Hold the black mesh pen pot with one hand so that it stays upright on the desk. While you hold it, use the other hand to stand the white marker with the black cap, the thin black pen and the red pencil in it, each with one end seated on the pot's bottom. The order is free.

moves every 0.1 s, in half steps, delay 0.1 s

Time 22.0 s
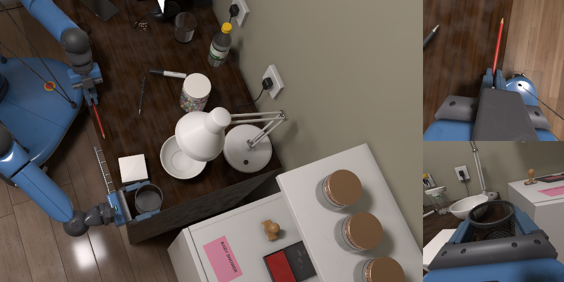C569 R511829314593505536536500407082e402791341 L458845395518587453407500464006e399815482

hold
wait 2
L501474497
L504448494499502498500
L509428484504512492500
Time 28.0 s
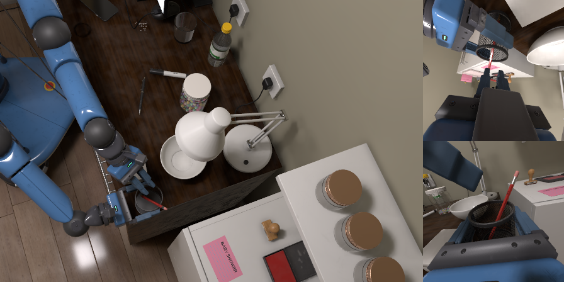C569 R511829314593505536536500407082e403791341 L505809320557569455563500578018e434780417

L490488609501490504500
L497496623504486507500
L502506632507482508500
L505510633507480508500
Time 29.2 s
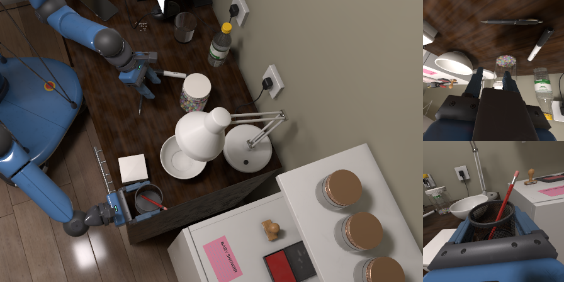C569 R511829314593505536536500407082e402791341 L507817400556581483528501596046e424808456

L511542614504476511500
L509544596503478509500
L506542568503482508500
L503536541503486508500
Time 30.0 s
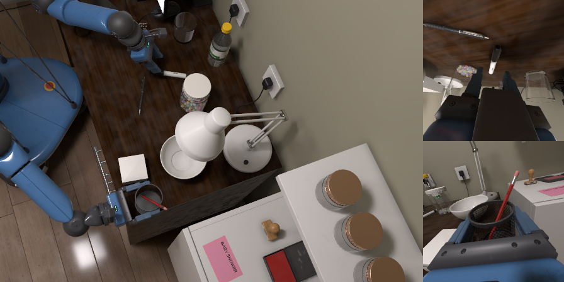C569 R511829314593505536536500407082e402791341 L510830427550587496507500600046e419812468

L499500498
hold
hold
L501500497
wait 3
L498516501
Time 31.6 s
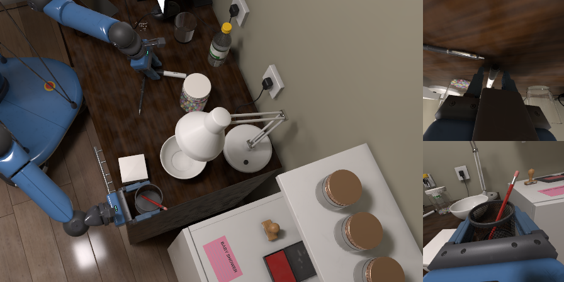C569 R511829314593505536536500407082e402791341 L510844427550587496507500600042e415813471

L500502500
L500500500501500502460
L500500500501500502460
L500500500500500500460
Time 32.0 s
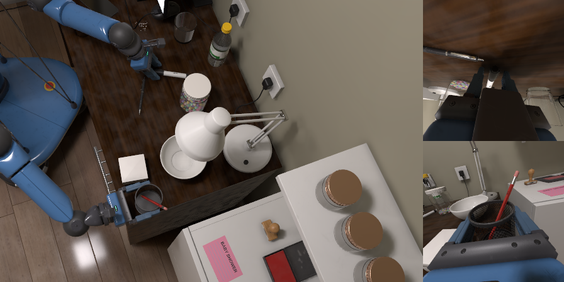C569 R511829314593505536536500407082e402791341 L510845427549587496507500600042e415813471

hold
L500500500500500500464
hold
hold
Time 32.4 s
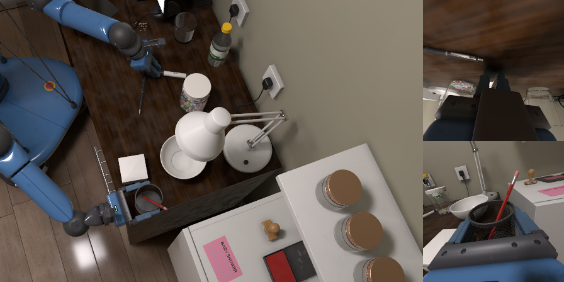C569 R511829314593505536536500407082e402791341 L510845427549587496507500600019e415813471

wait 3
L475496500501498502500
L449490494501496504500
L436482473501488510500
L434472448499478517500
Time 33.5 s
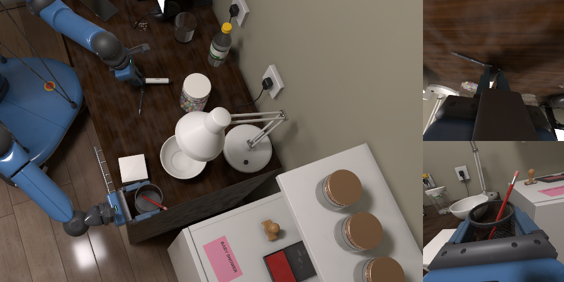C569 R511829314593505536536500407082e402791341 L493835409539592498479511597019e419811461

L496452402457458498500
L494452401456460496500
L494452401455462498500
L494452401455462498500
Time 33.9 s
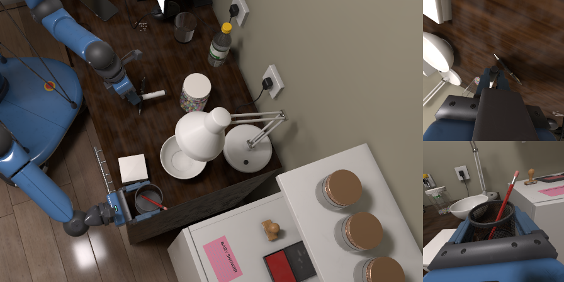C569 R511829314593505536536500407082e402791341 L492825387543588482451540578019e422808453

L494450401456462500500
L496450402454464503500
L499448403453464505500
L501448403454464509500
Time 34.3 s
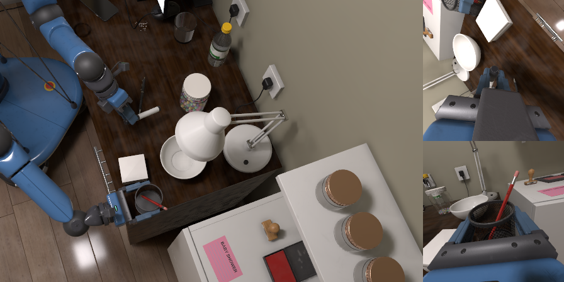C569 R511829314593505536536500407082e402791341 L491815368549581468435559548019e423805446

L504448406454464513500
L509450408455464517500
L514450409456464521500
L521450413458466525500
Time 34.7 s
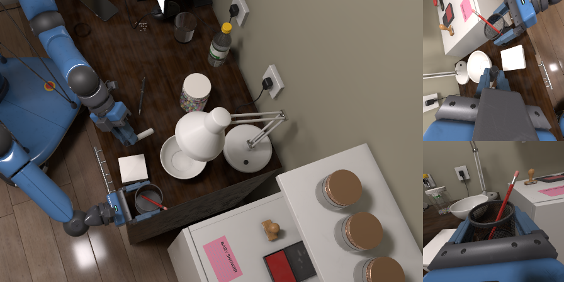C569 R511829314593504536536500407082e402791341 L492804347553572456421561507019e426798435

L526454415459466529500
L533458417458466531500
L540462417458468533500
L546468417463470534500
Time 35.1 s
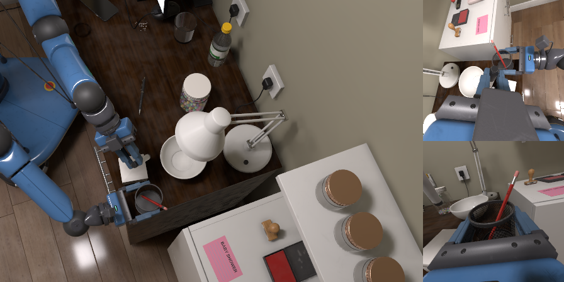C569 R511829314593505536536500407082e402791341 L499793325551567446414536464019e434783420

L545480420469474532500
L538492426474480528500
L529498442479486520500
L520502459487490513500
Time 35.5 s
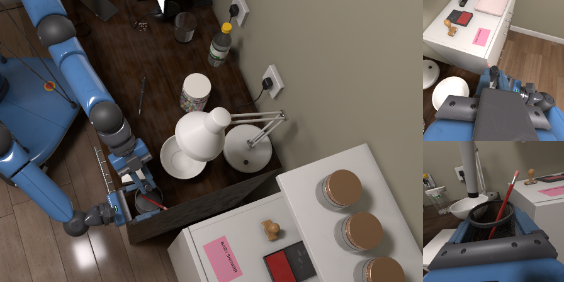C569 R511829314593505536536500407082e402791341 L507789308546565440418506444019e441765410

L512504479
L504502494498500501500
hold
hold
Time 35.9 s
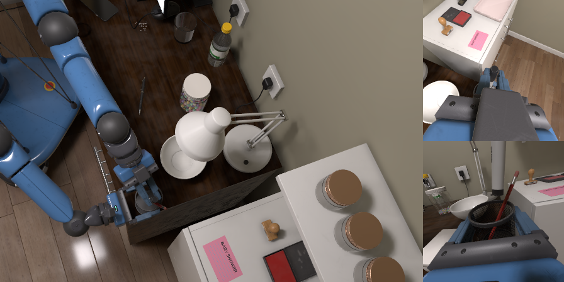C569 R511829314593505536536500407082e402791341 L509789304545564438419500441019e442761409

hold
hold
L501502502
hold
hold
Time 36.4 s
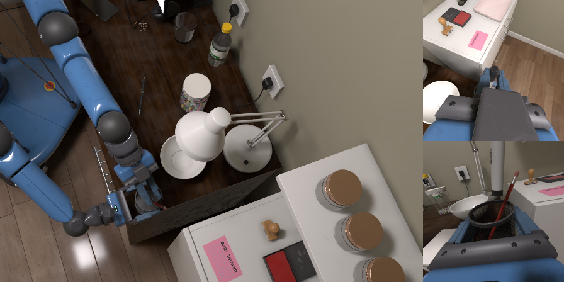C569 R511829314593505536536500407082e402791341 L509790304545564438419500441019e442762409

hold
L499520503
L495542504
L494560506
L492570507498498501500
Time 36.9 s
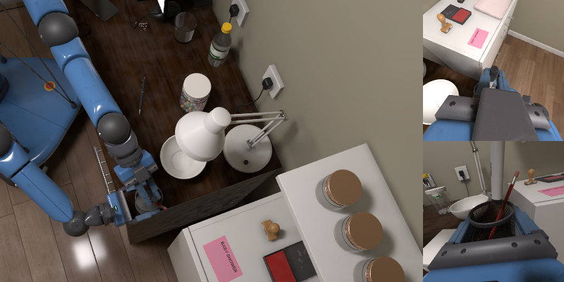C569 R511829314593505536536500407082e402791341 L509794305545564438419500441019e442764410

L490578508
L490574508500500500500
L492562507
L496548506
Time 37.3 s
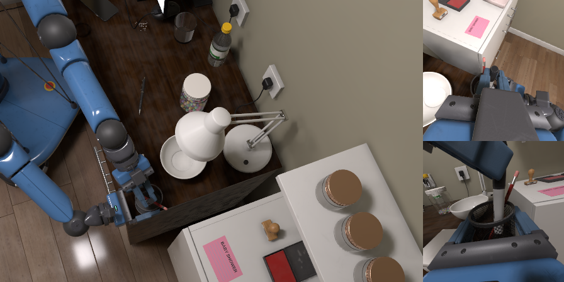C569 R511829314593505536536500407082e402791341 L506812306545564438420500441019e440769412

L497534503
L497522503
L499510503
hold
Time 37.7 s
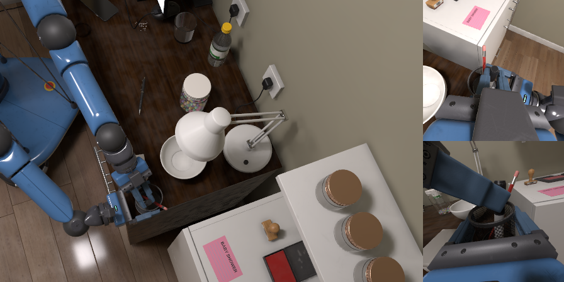C569 R511829314593505536536500407082e402791341 L506819307545564438419500441019e439770412

hold
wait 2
L502498499
hold
hold
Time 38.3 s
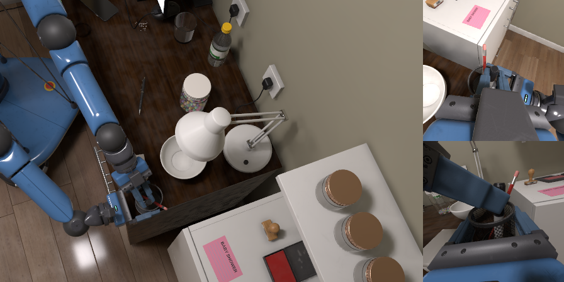C569 R511829314593505536536500407082e402791341 L506819307545564438419500441019e440770412

hold
L499500498500500500512
hold
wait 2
L501500502
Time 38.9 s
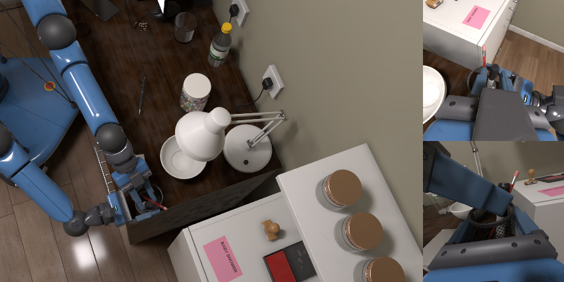C569 R511829314593505536536500407082e402791341 L506818307545564438419500441031e440769412

hold
L500500500
hold
hold
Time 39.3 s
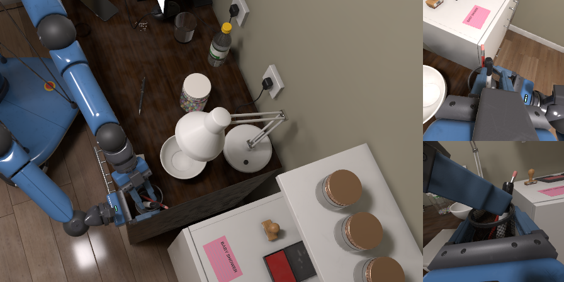C569 R511829314593505536536500407082e402791341 L506819307545564438419500441031e440770412

L494490519
L486480541502500499505
L485482568503502501500
L488486589503506503500
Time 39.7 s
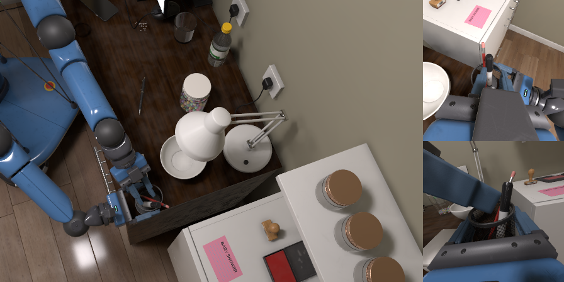C569 R511829314593505536536500407082e402791341 L504816311546565439419500441031e437777417

L492498606506512504500
L495504616508516506500
L496508620511520507500
L496510620511522507500
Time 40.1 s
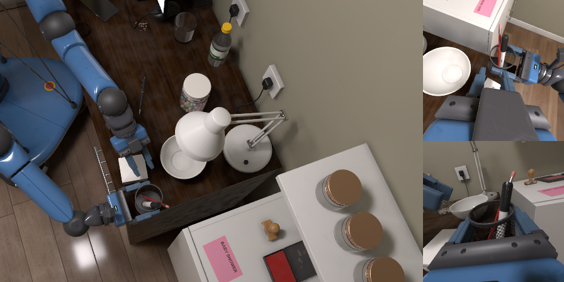C569 R511829314593505536536500407082e402791341 L502815334539568438415500447036e434794433

L496514620510522505500
L494516620512524504500
L494516620512524504500
L494516620512526504500
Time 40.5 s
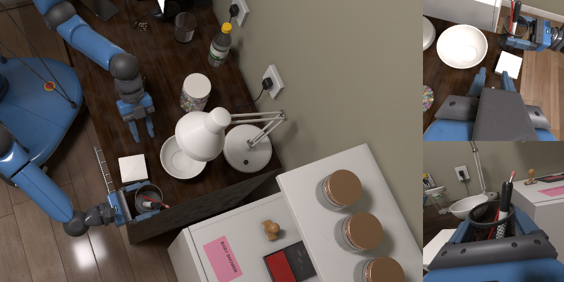C569 R511829314593505536536500407082e402791341 L501818363524575439407501464036e432804452

L495518622512526504500
L495518622512526504500
L495518622511528502500
L495520618511528502500
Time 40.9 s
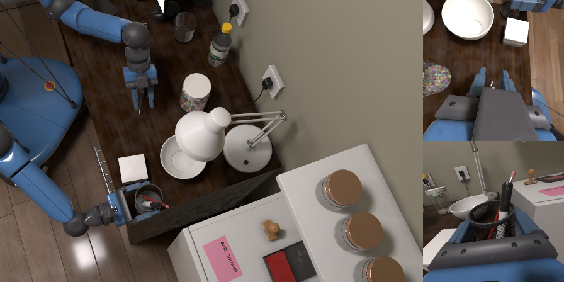C569 R511829314593505536536500407082e402791341 L500821387512580441402500480036e431807460

L496524607511526502500
L497526592511524501500
L497528566511520501500
L499528540509514501500
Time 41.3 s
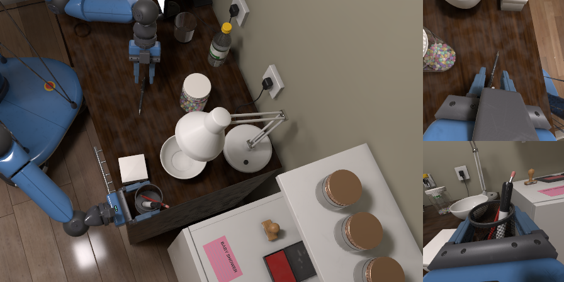C569 R511829314593505536536500407082e402791341 L499826410500585447400500500036e431809468

L500518519506508500500
hold
hold
L499518498500502500500
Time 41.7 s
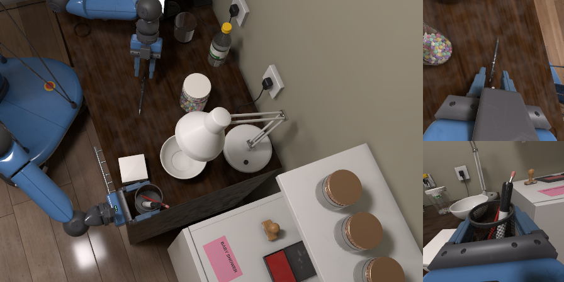C569 R511829314593505536536500407082e402791341 L499830415497587450400500507036e431809469

L499538496
L498550494500504500500
L499552496500504500500
L499544498
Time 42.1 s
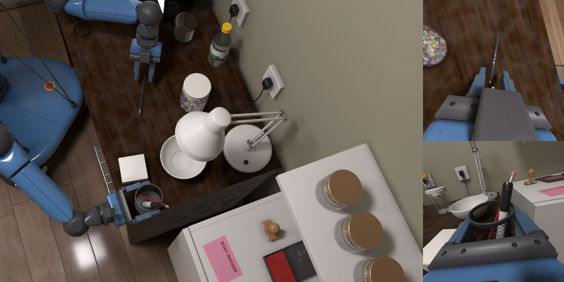C569 R511829314593505536536500407082e402791341 L498838414495587451400500509036e429810470

L500534500
L500522500
L500512500
hold
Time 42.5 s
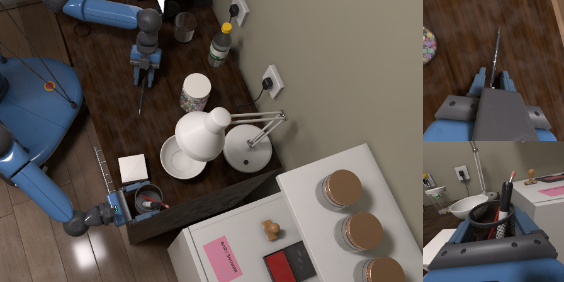C569 R511829314593505536536500407082e402791341 L498845414495587451400500510036e427810470

hold
L500500500500502500464
hold
hold
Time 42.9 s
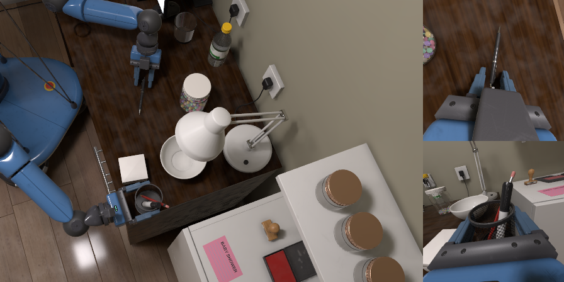C569 R511829314593505536536500407082e402791341 L498845414495587451401500510036e427810470

hold
hold
hold
hold
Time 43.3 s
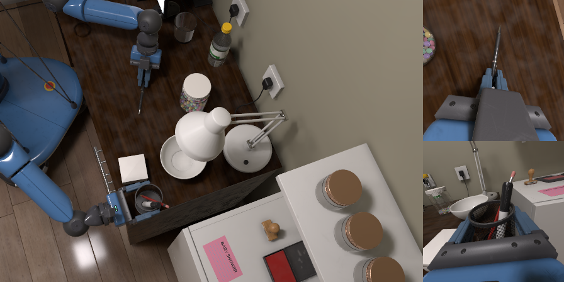C569 R511829314593505536536500407082e402791341 L498845414495587451401500510011e428810470

hold
L501478489
L501456478501506497500
L504446461504520486500
L507446445507532477500
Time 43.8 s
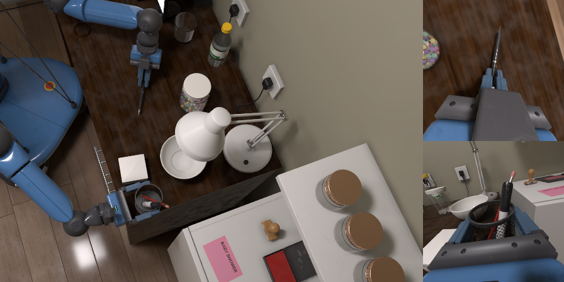C569 R511829314593505536536500407082e402791341 L498841412495587451401501512011e429809469

L507448432509540470500
L509450425509544463500
L509454421510544461500
L510456418510542461500
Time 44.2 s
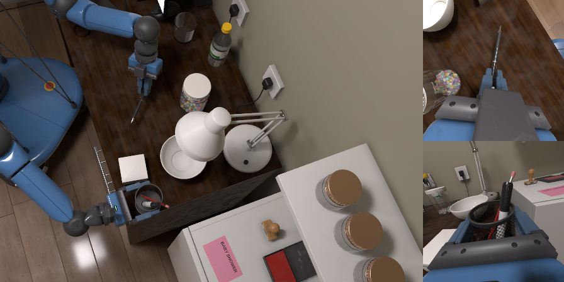C569 R511829314593505536536500407082e402791341 L500829398502590457411521540011e435806460

L510456416510542461500
L510456416510542461500
L512458416510542461500
L513458413512540460500
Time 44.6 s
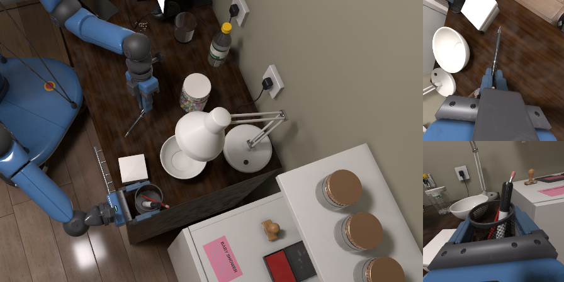C569 R511829314593505536536500407082e402791341 L502818377518591462443541571011e438799446

L512458411512540460500
L510458410514538459500
L512458410514538459500
L512458411516538459500
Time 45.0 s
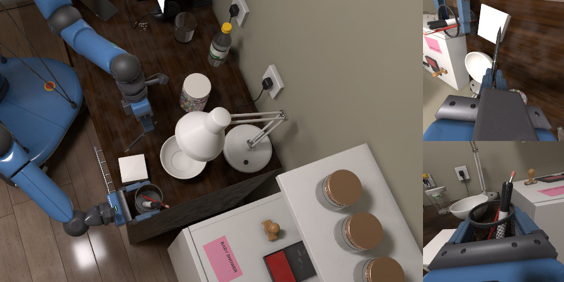C569 R511829314593505536536500407082e402791341 L504810360532588464476544586011e439793436

L512458411518538460500
L513458413518536460500
L515458415520538459500
L517460418522540459500
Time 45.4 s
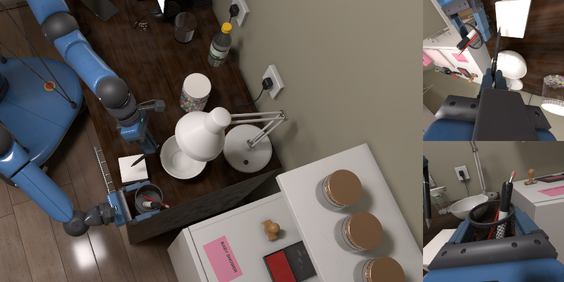C569 R511829314593505536536500407082e402791341 L507800338549579464519531593011e438781420

L519460426522540459500
L521462432521540461500
L526468434514536472500
L532476439508530485500
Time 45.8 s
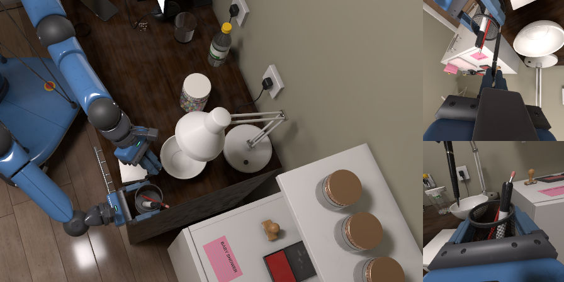C569 R511829314593505536536500407082e402791341 L511792323559571461549507587011e438773413

L526486447503520495500
L518494458
L508500478498502501500
L503502495
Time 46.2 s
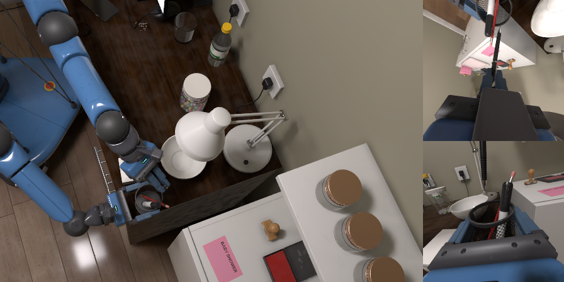C569 R511829314593505536536500407082e402791341 L516788311557568454562500578011e443757407

hold
hold
hold
hold
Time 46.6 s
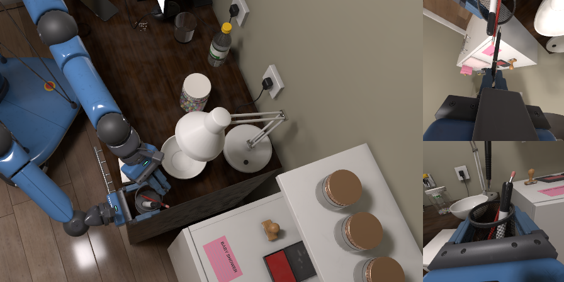C569 R511829314593505536536500407082e402791341 L516788311557568454563501578011e443757407

L497520503502500499500
L493544504
L490564508
L491574511
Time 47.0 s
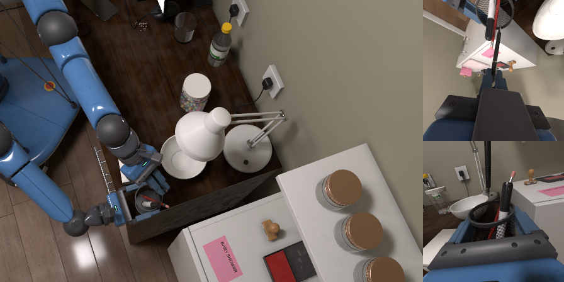C569 R511829314593505536536500407082e402791341 L515793311557568454563500578011e442759407

L490578514
L490576514501500502500
L489566512
L492550509
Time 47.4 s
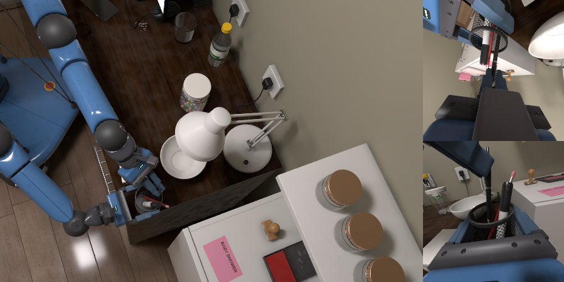C569 R511829314593505536536500407082e402791341 L513810314557568454563500578011e440766410

L493536504
L496522501
L498510501
hold
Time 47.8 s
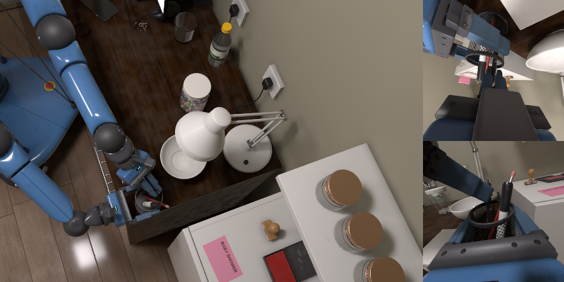C569 R511829314593505536536500407082e402791341 L512818315557568454563500578011e439769411

hold
L500500500500500500512
hold
hold
hold
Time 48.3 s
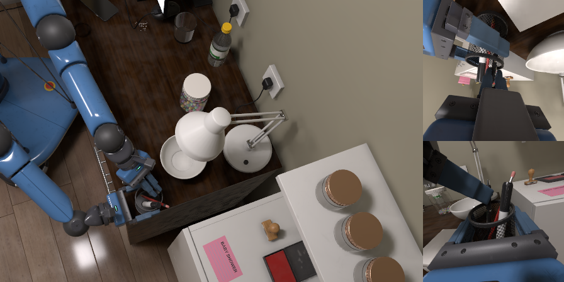C569 R511829314593505536536500407082e402791341 L512818315557568454563500578015e439769411

hold
hold
hold
hold
R500500500
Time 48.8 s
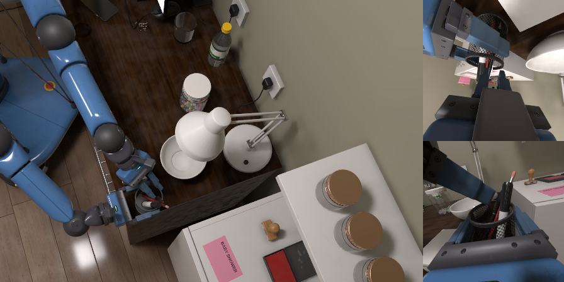C569 R511829314593505536536500407082e402791341 L512818315557568454563500578023e439769411

hold
hold
hold
R500502500500500500513 L494492506500500500503
L487484511
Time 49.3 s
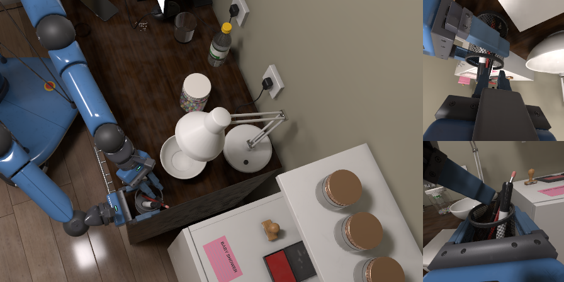C569 R511829314593505536536500407082e402791341 L511818315557568454563500578023e439769411

L480476515
R497502499 L477468518
R483498493 L472464522
R462494488 L470460523
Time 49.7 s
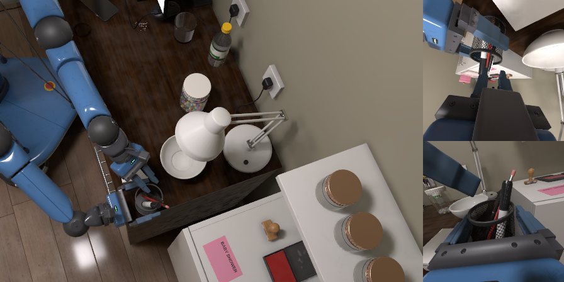C569 R510829314593505536536500407094e402791341 L507812319557569454563500578026e436777416

R440488480 L470458523
R430474473 L472456522
R444446479 L475454519
R466418488 L479452518
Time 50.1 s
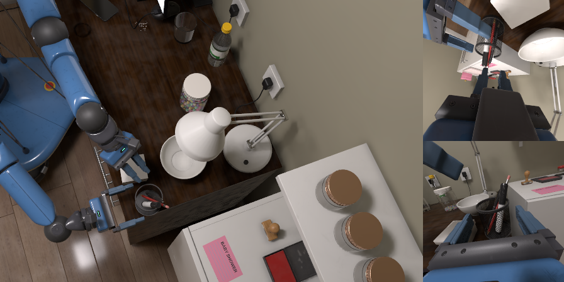C569 R497825309593505536536500407094e392799344 L500803324557568454563500578026e432784419

R486412496 L484456514
R496420499 L486462513
R500440500 L489472510
R502458499 L493482504
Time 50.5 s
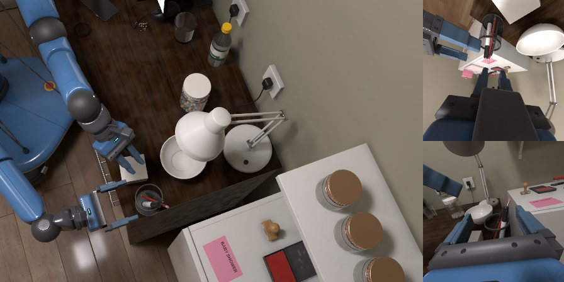C569 R494807308593505536536500407094e387802347 L497794327557568454563500578026e431785420

R502478499 L496490501
R500492500
hold
hold
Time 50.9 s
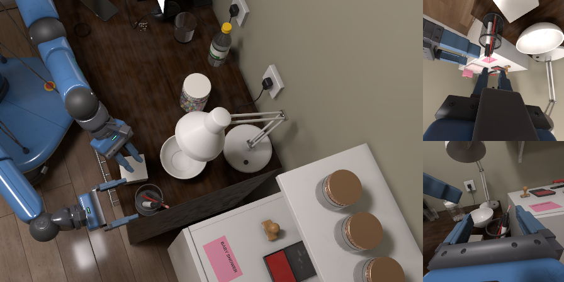C569 R495804308593505536536500407094e387802347 L496792328557569454563500578026e430785420

hold
hold
hold
hold
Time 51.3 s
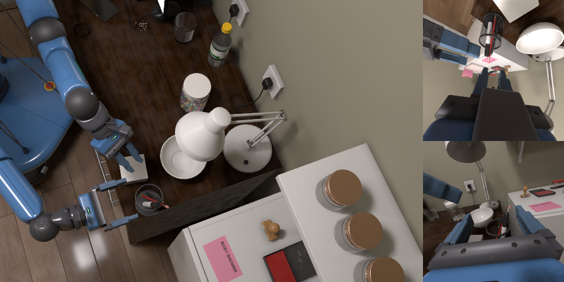C569 R494804308593505536536500407094e387802347 L496792328557569454563500578026e430785420

hold
hold
hold
hold
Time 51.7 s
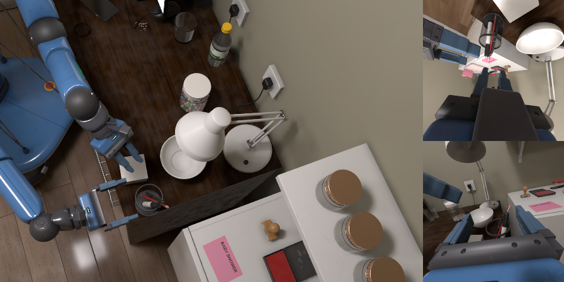C569 R494804308593505536536500407094e387802347 L496792328557569454563500578026e430785420

done
